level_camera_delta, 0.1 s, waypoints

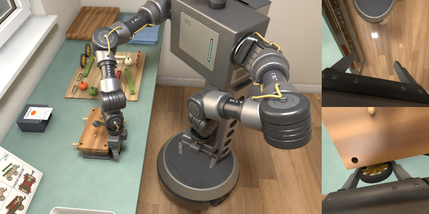R -188 955 676, 0 100 0, 8 0 100, 83. L 126 821 537, 0 100 0, 86 0 -51, 110. Base. Camera 1761, 0 72 69, 100 0 0

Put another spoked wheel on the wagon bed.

R481500501500499500490 L499500500 B500500500
